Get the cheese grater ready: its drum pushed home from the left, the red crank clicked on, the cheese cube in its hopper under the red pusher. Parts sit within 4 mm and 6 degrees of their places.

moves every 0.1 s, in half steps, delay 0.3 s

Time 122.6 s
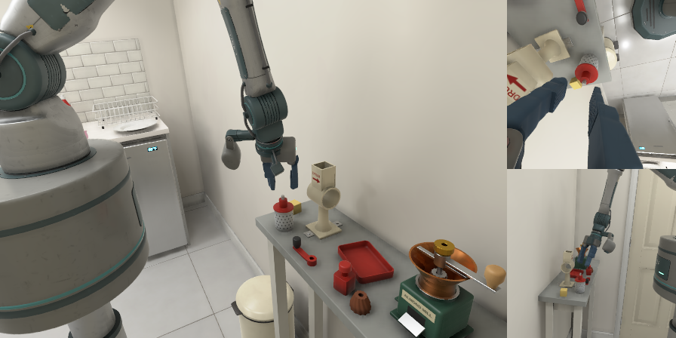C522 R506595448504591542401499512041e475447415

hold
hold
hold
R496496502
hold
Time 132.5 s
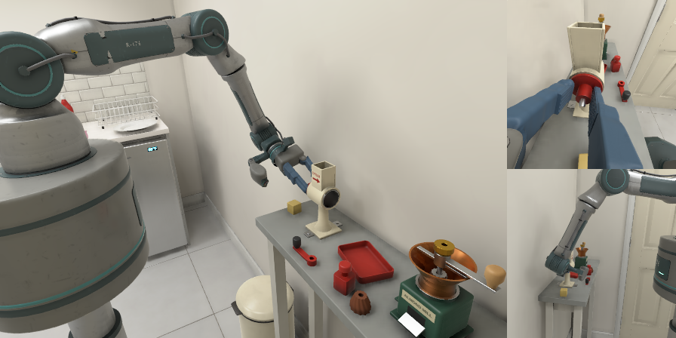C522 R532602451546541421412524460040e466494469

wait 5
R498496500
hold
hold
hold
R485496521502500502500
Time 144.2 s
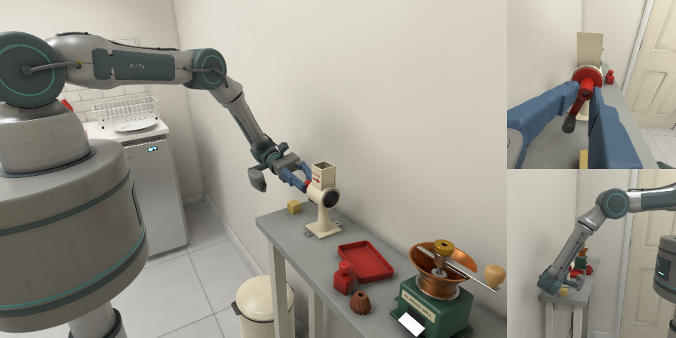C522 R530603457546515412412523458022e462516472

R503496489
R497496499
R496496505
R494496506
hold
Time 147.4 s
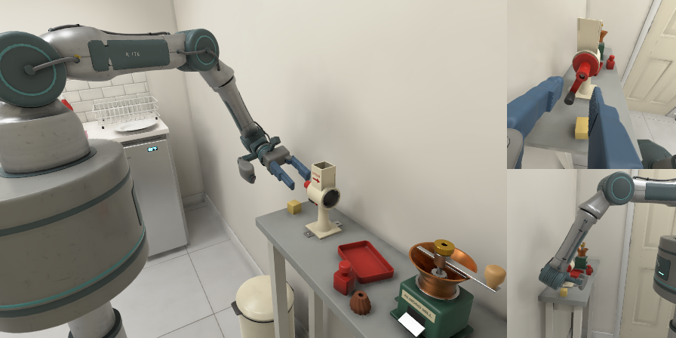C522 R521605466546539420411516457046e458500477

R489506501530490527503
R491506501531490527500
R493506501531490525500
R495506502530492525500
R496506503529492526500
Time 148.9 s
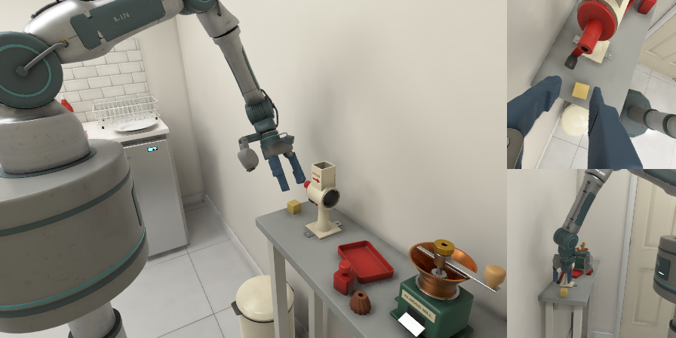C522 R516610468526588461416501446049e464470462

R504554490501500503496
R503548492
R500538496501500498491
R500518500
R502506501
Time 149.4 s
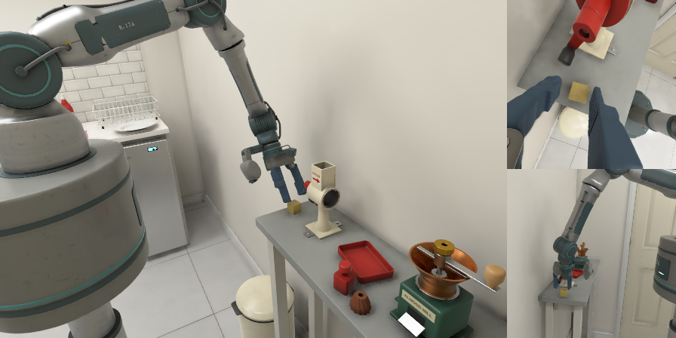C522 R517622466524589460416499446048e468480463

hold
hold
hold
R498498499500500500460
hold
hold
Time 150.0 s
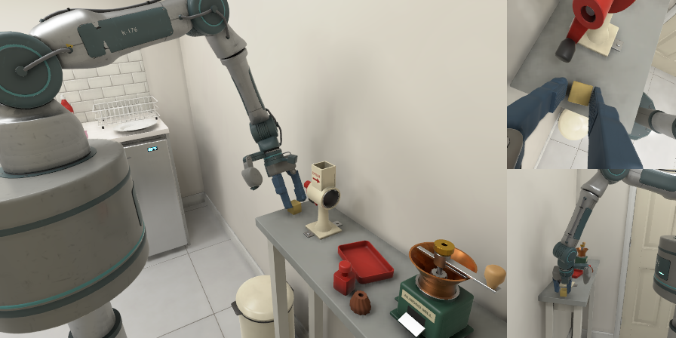C522 R518624467525589461416500446040e468483463

hold
R498484499
R498462499
R499444497
R499442497
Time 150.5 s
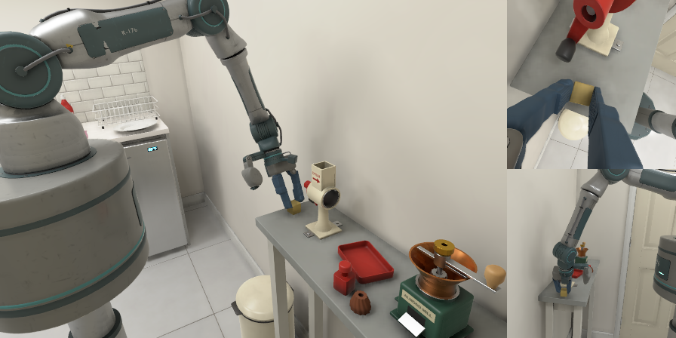C522 R518624467525588461416500446031e468482463

R499456497
hold
hold
R498498499
hold
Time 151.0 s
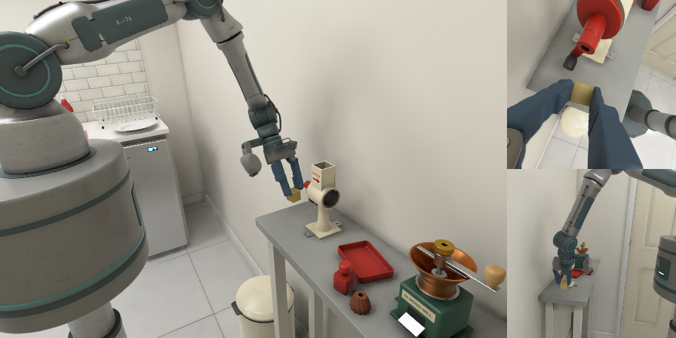C522 R518613467525589461416500446031e466473462

hold
R499460494
R500422493503504499500
R503394492503506499500
R503392488502506501500
R508390484500506500500
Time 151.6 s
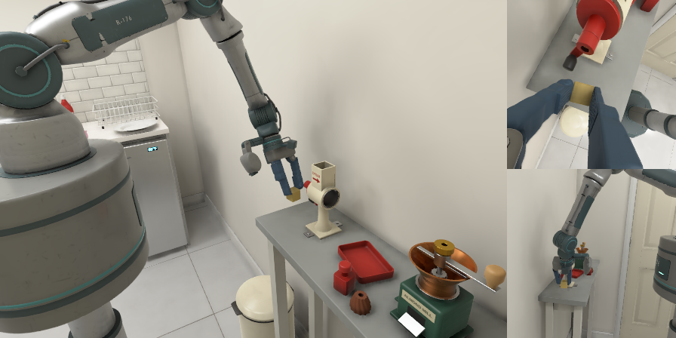C522 R518609467525588461416500446031e465466460

R510390478501506498500
R518394469499506497500
R526402457499506497500
R539420441498506499500
R550440427498506499500
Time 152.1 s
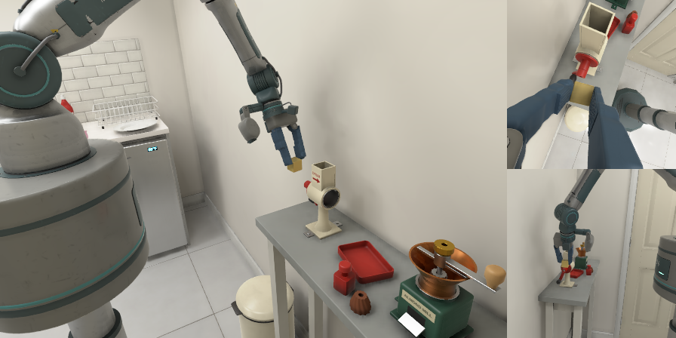C522 R520581463524589462413502451031e458446450

R555466416497508501500
R550486418496508503500
R535512442496506503500
R517530468497504501500
R503528488
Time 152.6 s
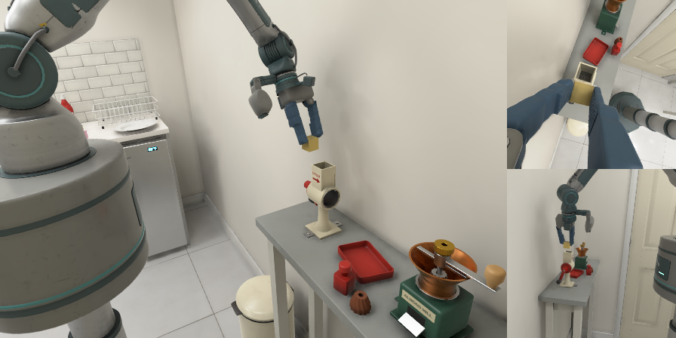C522 R531566446521589459410501456031e461441438

hold
hold
hold
hold
hold
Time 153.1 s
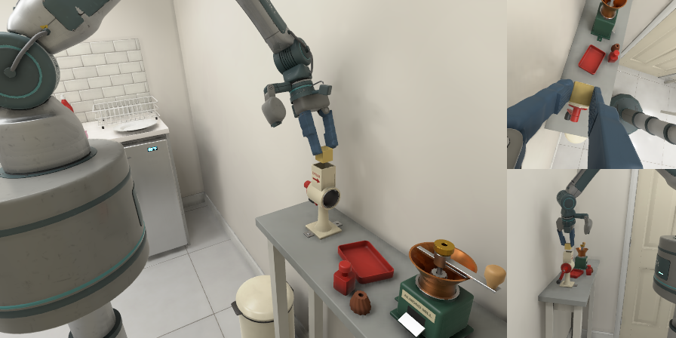C522 R535571440519588457409500458031e465444437

R497498503
hold
hold
hold
R498508499
R499518497
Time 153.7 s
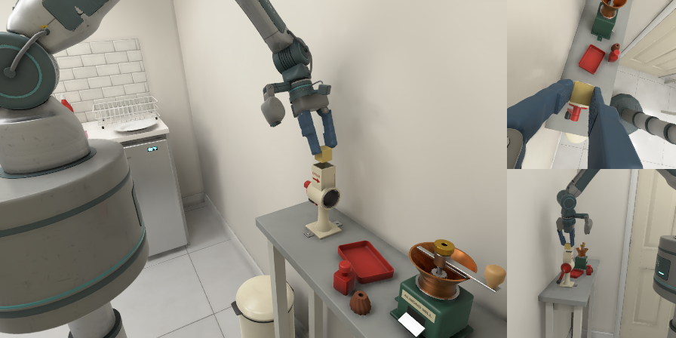C522 R535571440520588457409500458031e465444437

R499520497
R499516497
R498516499
R496516498
hold
R497502501
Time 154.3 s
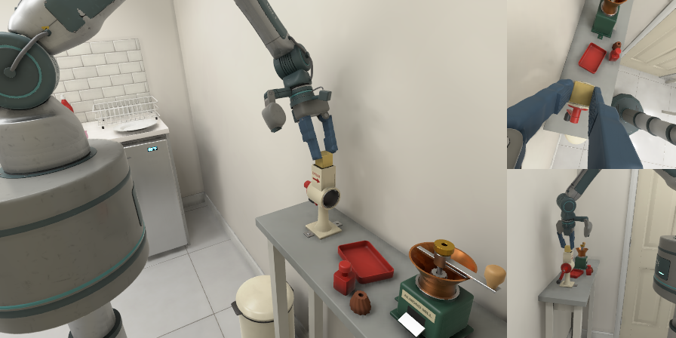C522 R535575440519588457409500458031e467447438

R497498501502500501500
hold
hold
hold
hold
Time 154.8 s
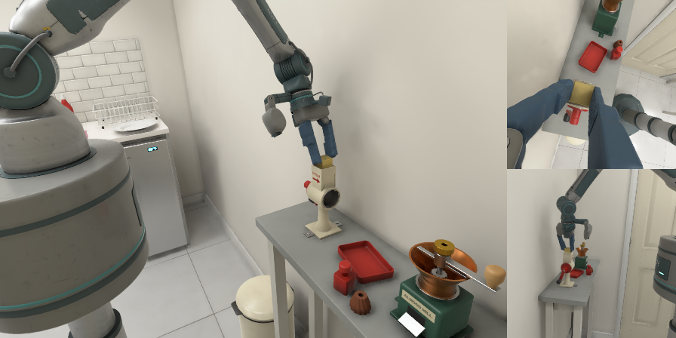C522 R535578440519589458409500458031e468448438

R498496499500500500517
hold
hold
R496498498
hold
hold
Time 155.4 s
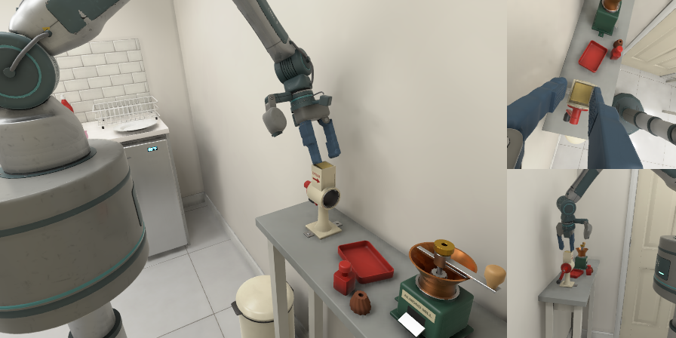C522 R535577440519589458409499458048e468448438

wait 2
R499476488497496497500
R502458472496490494494
R505466443496480489500
R505496418494474486500
R504526404495474488500
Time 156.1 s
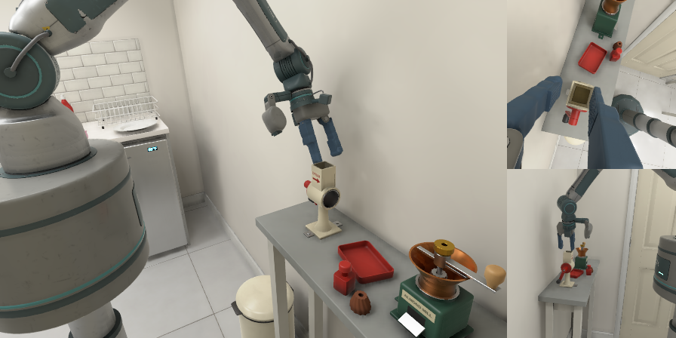C522 R536574438522588458411501455048e466445436

R503544404498476492500
R498556406501476498500
R495558406501476503500
R493556407499478504500
R492558407499478507500
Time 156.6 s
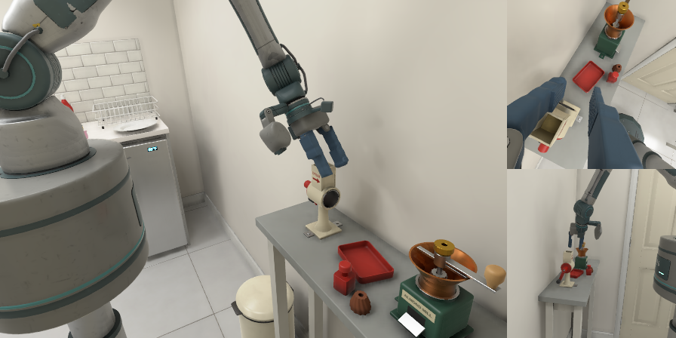C522 R537580415537585463423506436042e469442424

R490558410499476507500
R490556411499476507500
R491550419498480507500
R493542431499482506500
R494524459
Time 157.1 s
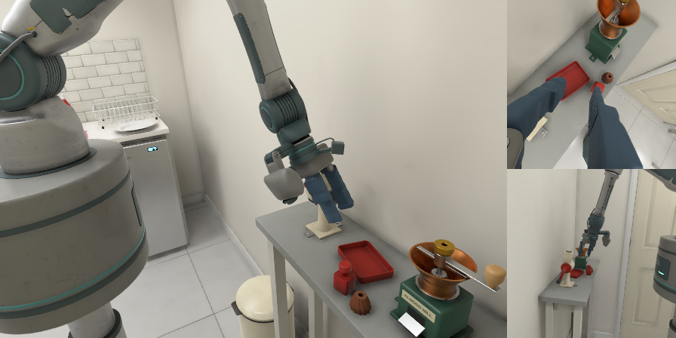C522 R536596392539587471438502422042e478450407

R494506485500496500500
R496498501
hold
R498500501
R500516500500500500500
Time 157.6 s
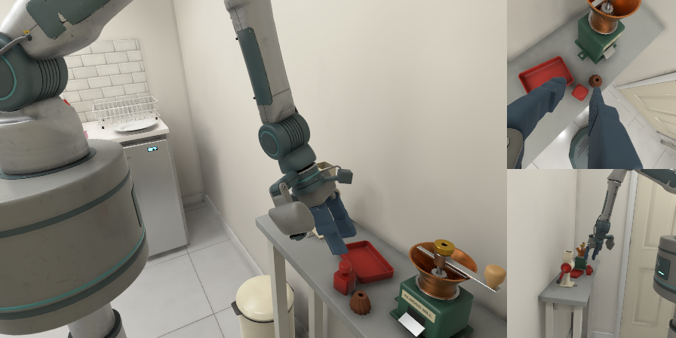C522 R535602383539589474445500417042e481454399

R503534501
R504550499
R504554499500498500497
R500550500
R498538501500500500492
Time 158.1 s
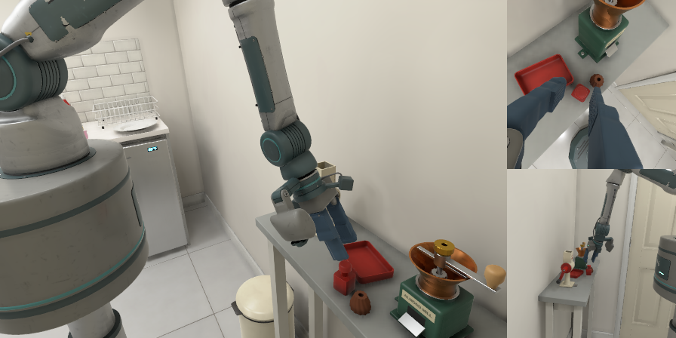C522 R536609383538589474444500417042e484460399

R499520503
R499504506
hold
hold
R497498499500498500466
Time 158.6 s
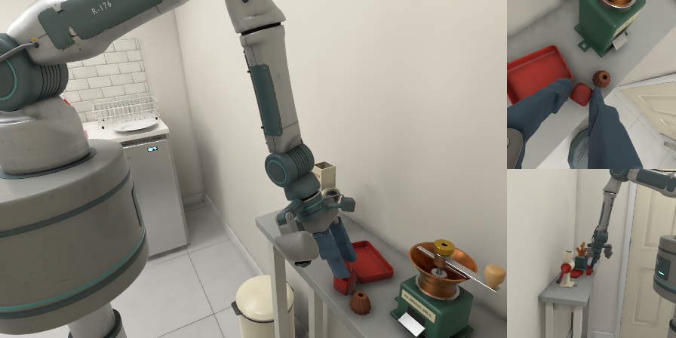C522 R537617383538589474445499417034e487468399

hold
hold
hold
R498494501
R498474501
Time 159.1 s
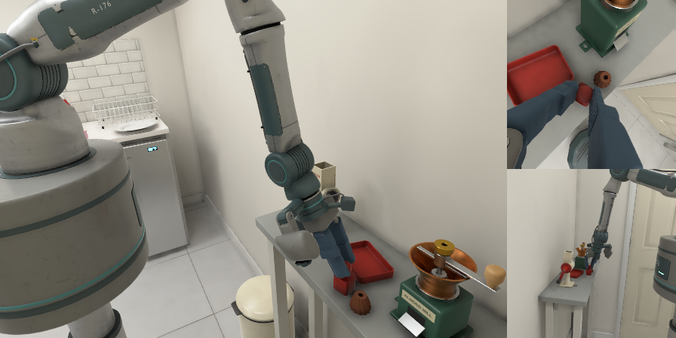C522 R537617383538589475445499416023e487468399

R498452501
R497440502
R496448501
R496468501
R496488501
R497496499
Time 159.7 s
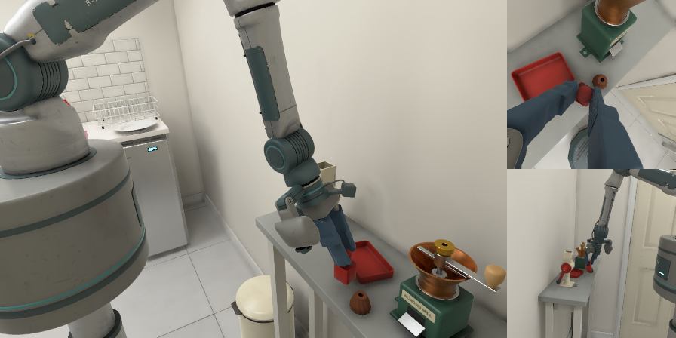C522 R537607383538589475446500416023e483459399

hold
R498492504
R496472524501504497500
R499448546499508496500
R499428563499510496500
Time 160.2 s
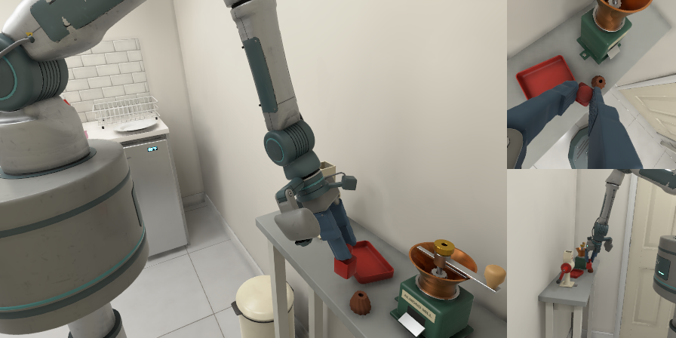C522 R537606383538589475445499416023e483458399

R498420570499510496500
R498418571499510496500
R499418571499510496500
R496420572499510496500
R495420572500510497500
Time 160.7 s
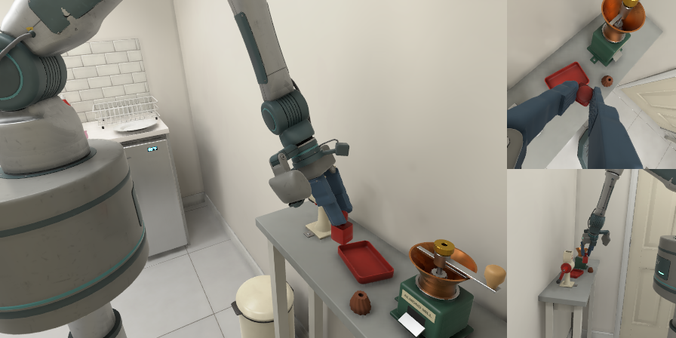C522 R538589398540587471439501421023e474446411

R492420573500510497500
R492422575501510499500
R492430582501510501500
R494440589501508504500
R496456592501508510500
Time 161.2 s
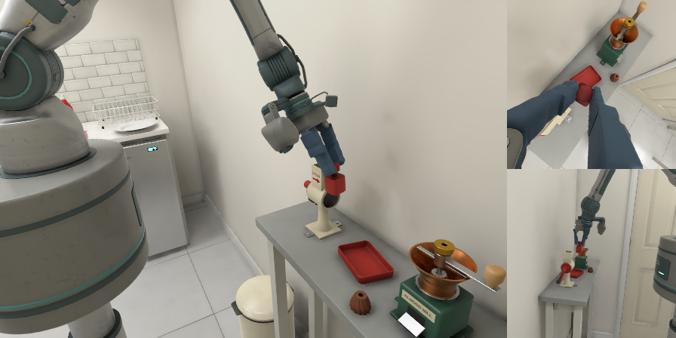C522 R537569417539586467432503427023e462434422

R498474588503506511500
R498502565503504508500
R499524535502502504500
R497524511501502501500
hold
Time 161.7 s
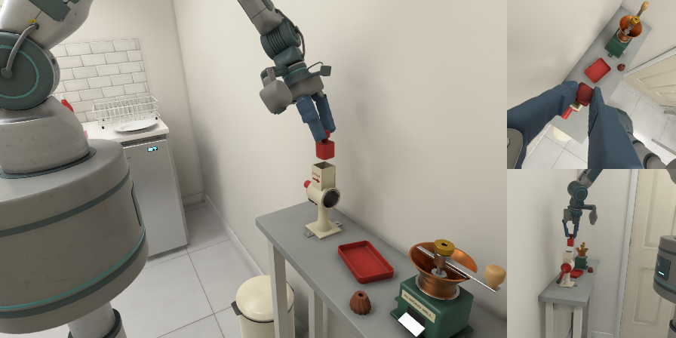C522 R537560438531589466428499431023e458434431

hold
hold
hold
hold
R499510499499500501500
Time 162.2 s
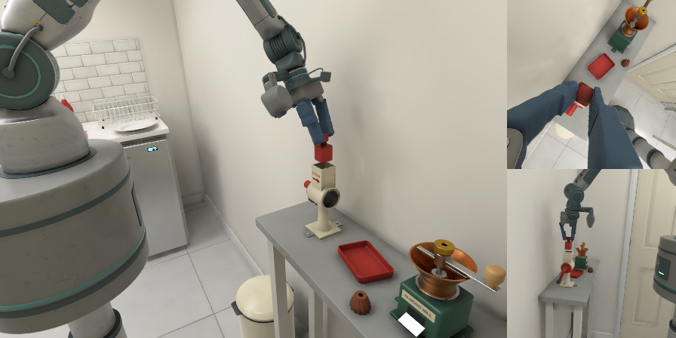C522 R536564440530589466427499432023e459436433

R499520499
R499524499
R497518500499500499500
R496518499
R496522499
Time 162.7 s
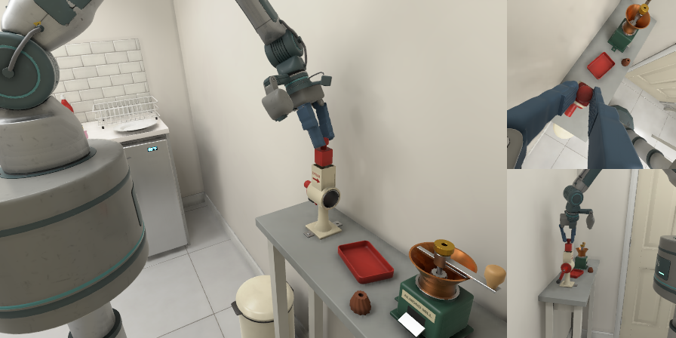C522 R537567440530589465427498432023e461438434

R497526500
R500524500
R497514500
hold
R496500499
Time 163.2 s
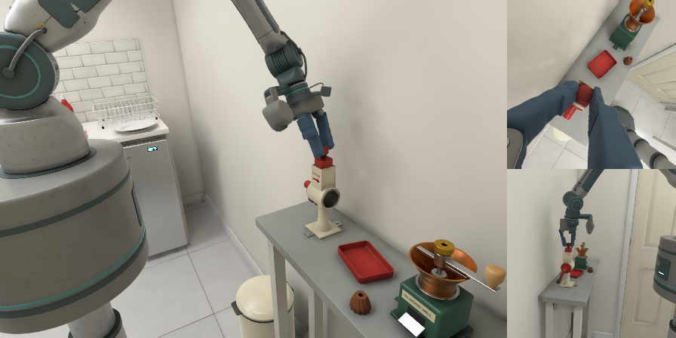C522 R537574440530589465427497432023e464442435

hold
R497500500500500503518
R496500499
hold
R497498497
hold
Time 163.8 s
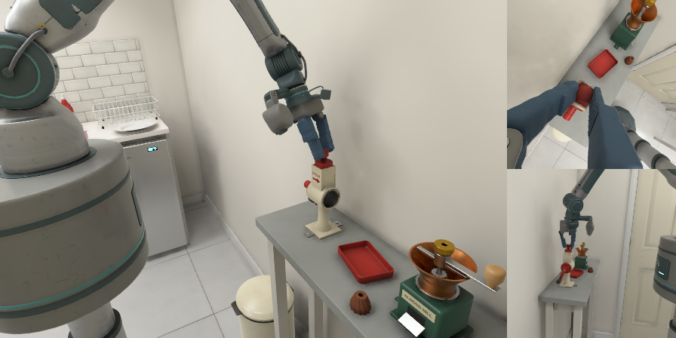C522 R537574440530589465427497432024e464442435

hold
hold
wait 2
R496472499
R490444499
R476422493
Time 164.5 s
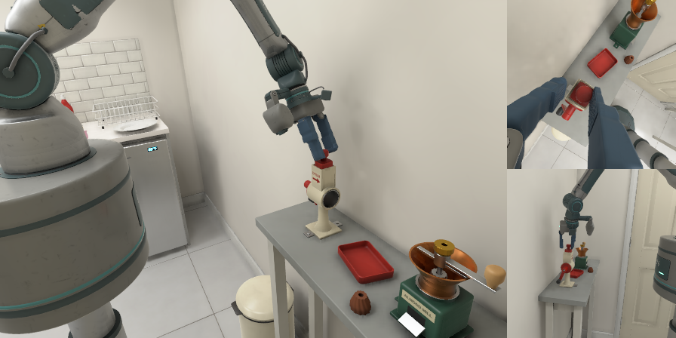C522 R537574439529589465427497432041e464442435

R462420488
R459430488
R464450491
R479474493
R491490497
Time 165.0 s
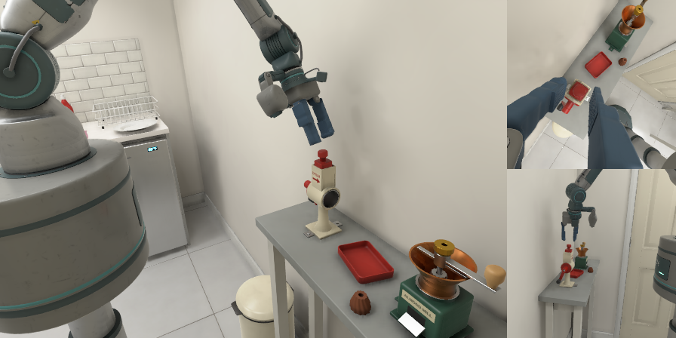C522 R532559438530589465427498432041e454430431

hold
hold
hold
hold
hold
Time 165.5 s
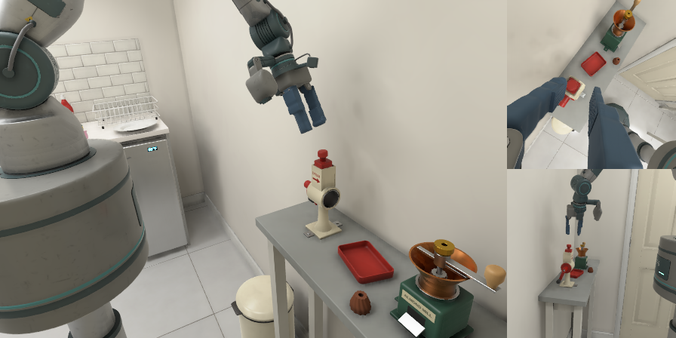C522 R528555437529589465427497432041e452428430

hold
hold
hold
hold
hold
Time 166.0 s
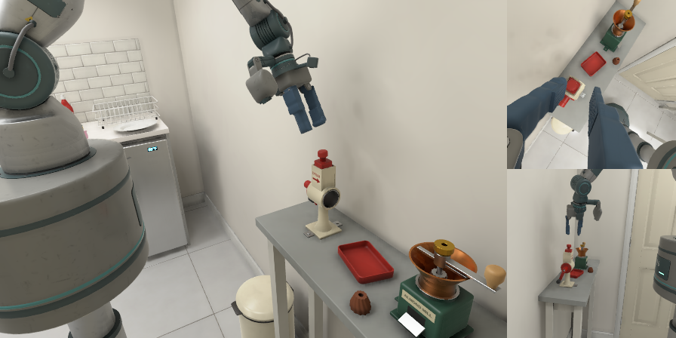C522 R528555437529589465427497432041e452428430

hold
hold
hold
hold
hold
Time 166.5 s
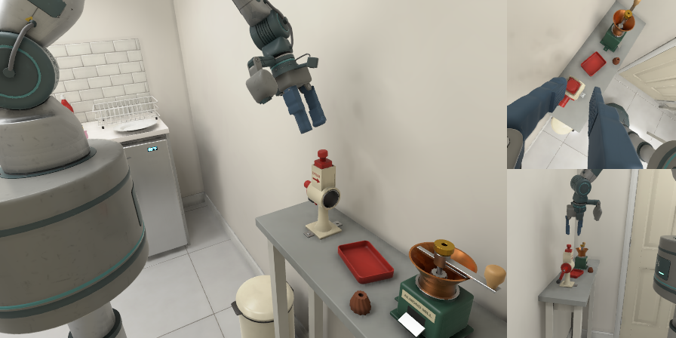C522 R528555437529589465427497432041e452428430

done
